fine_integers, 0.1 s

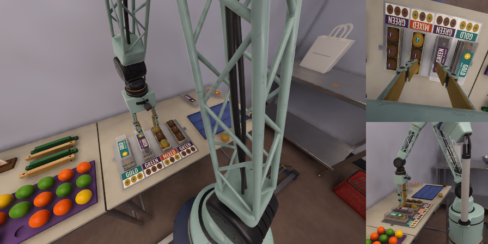R 536 114 975, 1 1 -100, -4 100 1, 68. Base. Head -30 46. Camera 49 170 1493, 60 -35 -72, -50 -87 0
53554,11406,97485,-634,31354,173,6819,0,0,0,-5219,8033

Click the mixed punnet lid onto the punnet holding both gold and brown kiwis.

55215,6050,97538,-1311,31356,17,6818,-11,2,1,-5216,8036
